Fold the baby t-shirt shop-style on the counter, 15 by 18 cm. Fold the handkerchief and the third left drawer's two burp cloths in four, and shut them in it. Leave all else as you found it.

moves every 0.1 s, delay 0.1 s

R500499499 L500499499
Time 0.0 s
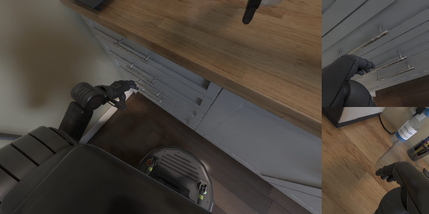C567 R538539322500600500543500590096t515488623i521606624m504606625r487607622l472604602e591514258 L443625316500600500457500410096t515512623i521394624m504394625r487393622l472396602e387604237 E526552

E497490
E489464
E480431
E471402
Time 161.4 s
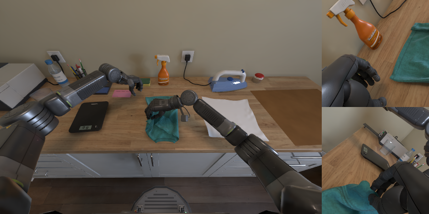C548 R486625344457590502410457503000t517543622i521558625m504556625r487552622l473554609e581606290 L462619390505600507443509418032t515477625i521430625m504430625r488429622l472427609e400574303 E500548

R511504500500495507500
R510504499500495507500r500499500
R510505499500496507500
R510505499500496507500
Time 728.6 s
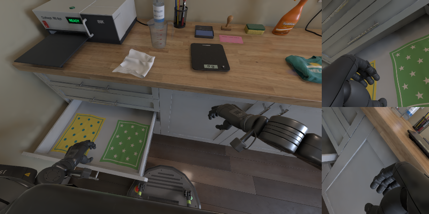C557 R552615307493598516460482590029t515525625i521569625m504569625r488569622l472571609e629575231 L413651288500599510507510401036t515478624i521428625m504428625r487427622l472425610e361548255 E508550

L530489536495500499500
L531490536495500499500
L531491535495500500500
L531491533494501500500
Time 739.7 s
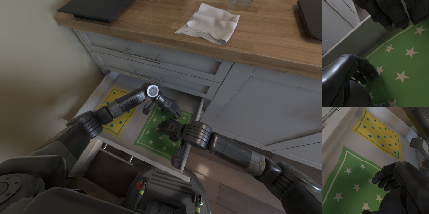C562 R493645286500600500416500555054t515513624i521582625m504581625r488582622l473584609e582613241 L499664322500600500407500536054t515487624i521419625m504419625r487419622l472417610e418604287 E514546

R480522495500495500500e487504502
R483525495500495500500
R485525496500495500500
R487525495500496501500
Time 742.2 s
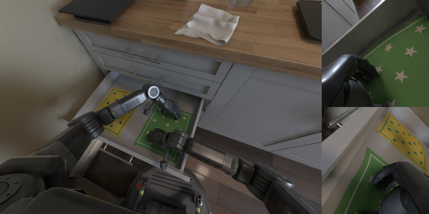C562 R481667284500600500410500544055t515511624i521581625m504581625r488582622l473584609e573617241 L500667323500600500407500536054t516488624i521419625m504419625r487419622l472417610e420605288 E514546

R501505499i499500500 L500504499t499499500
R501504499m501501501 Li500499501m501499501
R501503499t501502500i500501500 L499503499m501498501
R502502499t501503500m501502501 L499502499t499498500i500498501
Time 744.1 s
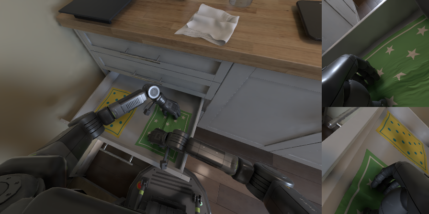C562 R481667283500600500410500544038t515518624i521571625m504571625r488568622l472569609e573617241 L500666323500600500407500536036t515480625i521428626m504430625r487432622l472424610e419605288 E514546

Rt500505500i500496500m500496500r500494500l500495500 Lt500495500i500507500m500505500r500506500l500504500
Rt500506500i500496500m500496500r500494500l500495500 Lt500495500i500507500m500505500r500506500l500504500
Rt501506500i500496500m500496500r500494499l500495500 Lt499495500i500507500m500505500r500506499l500504500
Rt501506500i500496500m500496500r500494499l500495500 Lt499494500i500507500m500505500r500506499l500505500
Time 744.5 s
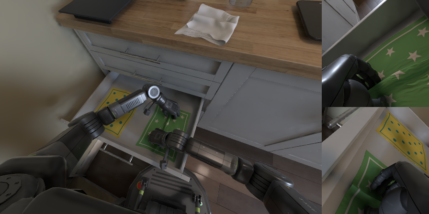C562 R481666283500600500410500544030t514522625i521566625m504566625r488561622l472563609e573617241 L500666323500600500407500536024t516475625i521436626m504436625r487439622l472429610e419605288 E514546

Rt501507500i500496500m500496500r500494500l500495500 L499502499t499494500i500507500m500505500r500506500l500506500
Rt501507500i500496500m500496500l500495500 Lt500494500i500507500m500505500l501506500
Rt500507499i500495500m500496500r500495500l500495500 Lt500494500i500507500m500505500r500505500l501506500
Rt500507499i500495500m500496500r500495500l501495500 Lt500494499i500507499m500506499r500506500l500506500
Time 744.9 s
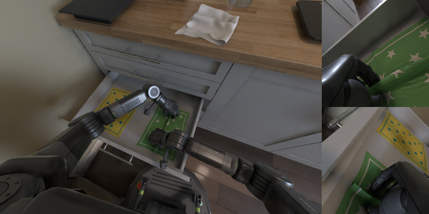C562 R481666283500600500410500544019t515527625i521561625m504561625r488554622l472557609e573617241 L500666323500600500407500536010t515468625i521444626m504442626r487446622l472436610e419605288 E514546

Rt500506500i500495500m500495500r500495500l501495500 Lt500494500i500508499m500506500r500506500l500506500
Rt500505500i500495500m500495500r500495500l500495500 Lt500494500i500506498m500505500l500506499
Rt500505500i500495500m500495500l500496500 Lm500505500l500506499
Rt500506500i500495500m500495500 Lt500499499i500502499m500505499l500506500
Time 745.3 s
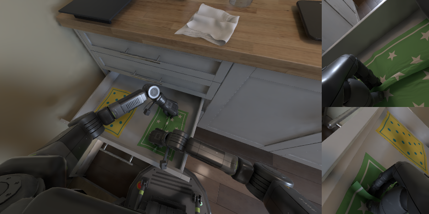C562 R480666283500600500410500544007t514534624i521555625m504555625r488548622l472551609e573617241 L500666323500600500407500536000t515464625i521450625m504449626r487452622l472444609e419605288 E514546

Rt501505500i500495500m500495500 Lt501488497i499506498m500503499l500507500
Rt501505500i500495499m500495500 Lt501479493i499511496m501504498
Rt501506500i500494499m500495500 Lt502473490i498514494m501505497
Rt501503499i500497499m500499499
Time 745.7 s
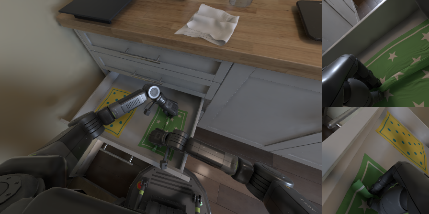C562 R480666284500600500410500544000t514537625i521551626m504550626r488547622l472549609e573617241 L500666323500600500407500536000t515463625i522450625m504451625r487453622l472451609e419605288 E514546

Rt502512496i499492497m500497498 Li496514494
Rt503521492i499488495m500494497
Rt503526490i498486494m501493497
L499501499i493511495
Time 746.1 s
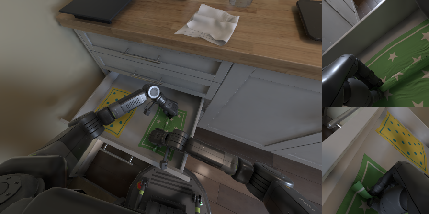C562 R480666284500600500410500544000t514537625i522548625m504549625r488547622l472549609e573617241 L500666323500600500407500536000t515462625i526453625m505451625r487453622l472452609e419605288 E514546

R501502499i496489495
Ri494491496 Li495513494
L500501501
Ri498489495
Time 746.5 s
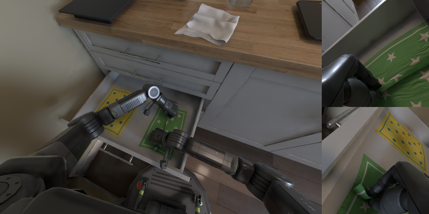C562 R481666284500600500410500544000t513538625i521548625m505549626r488547622l472549609e573617241 L500666322500600500407500536000t513461625i522451625m504451625r487453622l472452609e419605287 E514546

L500502500
R500503498 Li495511495
Lm500506497
Ri495491496
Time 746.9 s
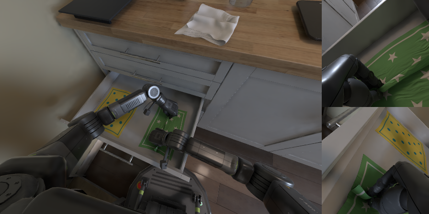C562 R481666284500600500410500544000t514538625i525546624m505549626r488547622l472549609e573617241 L500666323500600500407500536000t514461625i524453625m504451625r487453622l472452609e419605288 E514546

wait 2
R501502497i498489495
L500501499
hold
R500503498
hold
L500502500
hold
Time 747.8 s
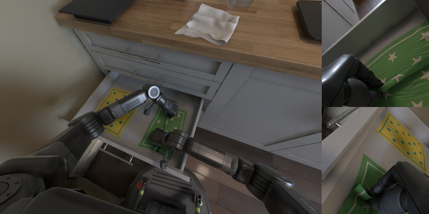C562 R481666284500600500410500544000t513538625i522547624m505549626r488547622l472549609e573617241 L500666323500600500407500536000t514461625i524453625m504451625r487453622l472452609e419605288 E514546

R501502498
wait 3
R500499498 L500498499
R500495498 L499494499
R500489498 L500489500
R500485498 L500484500
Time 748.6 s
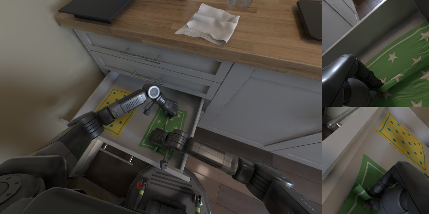C562 R481665283500600500410500544000t513538625i522547624m505550626r488547622l472549609e573617241 L500665322500600500407500536000t514461625i524453625m504451625r487453622l472452609e418604287 E514546

R500483498 L500483499
R500484499 L500484500
R500486499 L500486500
R500489499 L500488500
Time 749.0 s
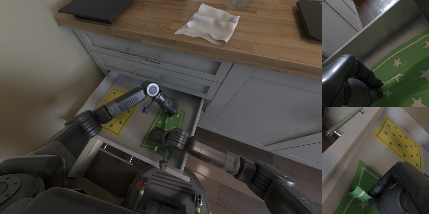C562 R481659283500600500410500544000t513538625i522547624m505550626r488547622l472549609e574616242 L500659322500600500407500536000t514461625i524453625m504451625r487453622l472452609e417603288 E514546

R500493499
L501497500
hold
hold
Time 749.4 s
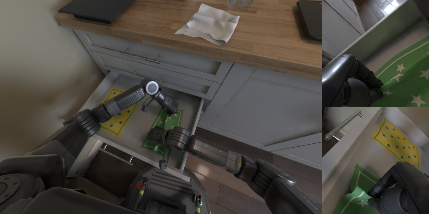C562 R481657283500600500410500544000t513538625i522547624m505550626r488547622l472549609e574616243 L500657322500600500407500536000t514461625i524453625m504451625r487453622l472452609e417602289 E514546

hold
R500493499 L500492500
R500486499 L500485499
R500478499 L500478500
R500475499 L500475499
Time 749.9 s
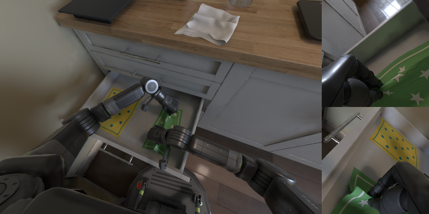C562 R481652283500600500410500544000t513538625i522547624m505550626r488547622l472549609e574615244 L500652322500600500407500536000t514461625i524453625m504451625r487453622l472452609e416601289 E514546

R500472499 L500472499
R501472499 L501471499
R503472499 L503471498
R506474498 L505473497
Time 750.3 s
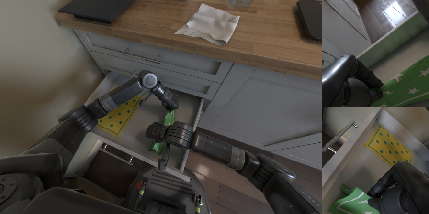C562 R481642283500600500410500544000t513538625i522547624m505550626r488547622l472549609e574613247 L500641322500600500407500536000t514461625i524453625m504451625r487453622l472452609e414598292 E514546

R508478497 L507478496
R508483496 L507483496
R505491497 L505490496
hold
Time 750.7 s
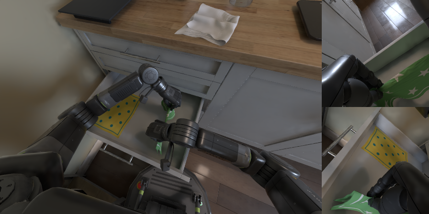C562 R484635282500600500410500544000t513538625i522547624m505550626r488547622l472549609e576612249 L502635321500600500407500536000t514461625i524453625m504451625r487453622l472452609e415596294 E514546

R501499499
hold
hold
hold
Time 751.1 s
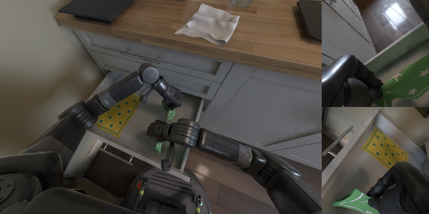C562 R484635282500600500410500544000t513538625i522547624m505550626r488547622l472549609e576612249 L502634321500600500407500536000t514461625i524453625m504451625r487453622l472452609e415596294 E514546

hold
hold
hold
hold
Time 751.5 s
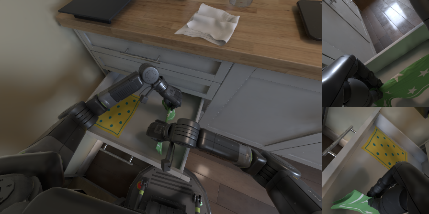C562 R484635282500600500410500544000t513538625i522547624m505550626r488547622l472549609e576612249 L502635321500600500407500536000t514461625i524453625m504451625r487453622l472452609e415596294 E514546

hold
hold
hold
hold
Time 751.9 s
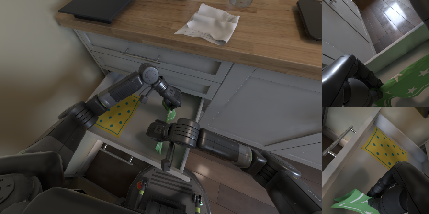C562 R484635282500600500410500544000t513538625i522547624m505550626r488547622l472549609e576612249 L502635321500600500407500536000t514461625i524453625m504451625r487453622l472452609e415596294 E514546

hold
hold
hold
hold
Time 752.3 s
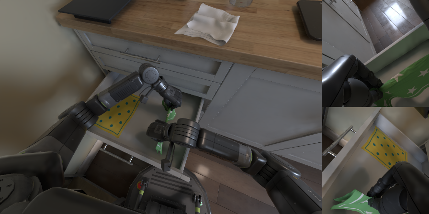C562 R484635282500600500410500544000t513538625i522547624m505550626r488547622l472549609e576612249 L502635321500600500407500536000t514461625i524453625m504451625r487453622l472452609e415596294 E514546

hold
hold
hold
hold
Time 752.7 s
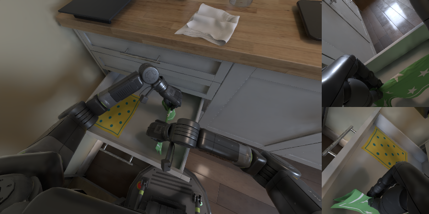C562 R484635282500600500410500544000t513538625i522547624m505550626r488547622l472549609e576612249 L502635321500600500407500536000t514461625i524453625m504451625r487453622l472452609e415596294 E514546

hold
R497498501 L498499501
R494497503 L494499503501499500500
R489497505 L490499506502499499500
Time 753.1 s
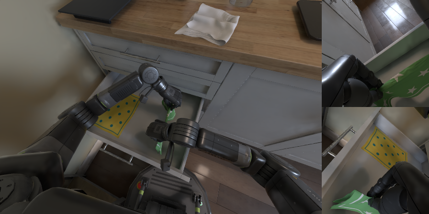C562 R483634283500600500410500544000t513538625i522547624m505550626r488547622l472549609e575611250 L501635321500600500406500535000t514461625i524453625m504451625r487453622l472452609e415596294 E514546

R486497507 L486499507
R484497509 L484498508502500499500
R483497509501500501500 L483498509502500499500
R482497509 L482498510502500499500
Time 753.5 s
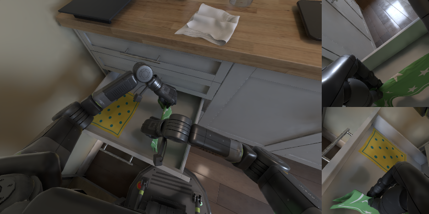C562 R477634286500600500410500544000t513538625i522547624m505550626r488547622l472549609e569611253 L495634325502600503406501535000t514461625i524453625m504451625r487453622l472452609e410595292 E514546

R482497509 L482499509502500499500
R482496510500500500500 L481498510502500500500
R482496510 L482498509502500500500
R482495510 L482499510502500500500
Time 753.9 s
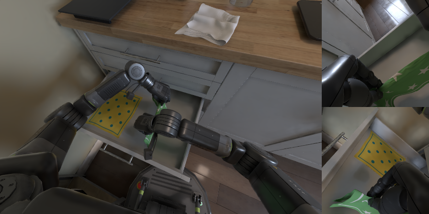C562 R469633290500600500410500544000t513538625i522547625m505550626r488547622l472549609e561610257 L488634329503600506406500535000t514461625i524453625m504451625r487453622l472452609e405593291 E514546

R482496510 L482499509502500499500
R482496510e484492512 L481499510502500499500
R482496510e487488516 L481499509502500499500
R481496510e488483520 L480500510502500500500
